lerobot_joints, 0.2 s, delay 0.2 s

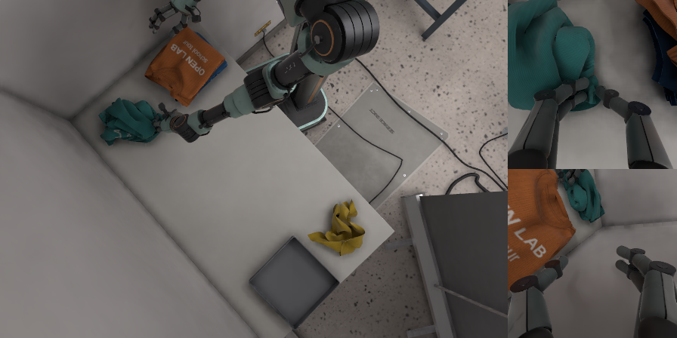R joints -38 -3 113 40 -19 -41, 408 -168 194, 85 19 -49, 50 1 87, 70, tips 0 -45 145, 12 43 146, -12 43 146. L joints 19 -8 38 40 -39 -13, 551 47 21, 37 -53 -76, -92 -30 -23, 10, tips 0 13 145, 12 -13 146, -12 -16 147. Torso joints 941. Base. Camera 378 482 1322, -5 -9 -99, -91 41 0
{"right_j1.pos": -37.8, "right_j2.pos": -2.7, "right_j3.pos": 112.7, "right_j4.pos": 39.8, "right_j5.pos": -18.6, "right_j6.pos": -40.7, "right_grip.pos": 56, "right_thumb_x.pos": 0.0, "right_thumb_y.pos": -44.7, "right_thumb_z.pos": 145.5, "right_index_x.pos": 11.5, "right_index_y.pos": 42.6, "right_index_z.pos": 146.4, "right_middle_x.pos": -11.5, "right_middle_y.pos": 42.7, "right_middle_z.pos": 146.4, "left_j1.pos": 19.0, "left_j2.pos": -7.8, "left_j3.pos": 38.4, "left_j4.pos": 39.8, "left_j5.pos": -38.7, "left_j6.pos": -13.4, "left_grip.pos": 8, "left_thumb_x.pos": 0.0, "left_thumb_y.pos": 13.1, "left_thumb_z.pos": 145.1, "left_index_x.pos": 11.5, "left_index_y.pos": -13.0, "left_index_z.pos": 146.3, "left_middle_x.pos": -11.5, "left_middle_y.pos": -15.6, "left_middle_z.pos": 147.1, "t1.pos": 940.8, "forward.pos": 0.0, "left.pos": 0.0, "turn_left.pos": 0.0}

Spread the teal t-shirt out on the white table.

{"right_j1.pos": -37.7, "right_j2.pos": -2.7, "right_j3.pos": 112.6, "right_j4.pos": 39.6, "right_j5.pos": -18.7, "right_j6.pos": -40.5, "right_grip.pos": 56, "right_thumb_x.pos": 0.0, "right_thumb_y.pos": -45.2, "right_thumb_z.pos": 145.4, "right_index_x.pos": 11.5, "right_index_y.pos": 42.5, "right_index_z.pos": 146.4, "right_middle_x.pos": -11.5, "right_middle_y.pos": 42.6, "right_middle_z.pos": 146.5, "left_j1.pos": 19.6, "left_j2.pos": -7.8, "left_j3.pos": 37.1, "left_j4.pos": 40.3, "left_j5.pos": -38.4, "left_j6.pos": -13.9, "left_grip.pos": 0, "left_thumb_x.pos": 0.0, "left_thumb_y.pos": 6.0, "left_thumb_z.pos": 145.6, "left_index_x.pos": 11.5, "left_index_y.pos": -5.5, "left_index_z.pos": 146.8, "left_middle_x.pos": -11.5, "left_middle_y.pos": -8.3, "left_middle_z.pos": 146.2, "t1.pos": 940.7, "forward.pos": 0.0, "left.pos": 0.1, "turn_left.pos": 0.0}
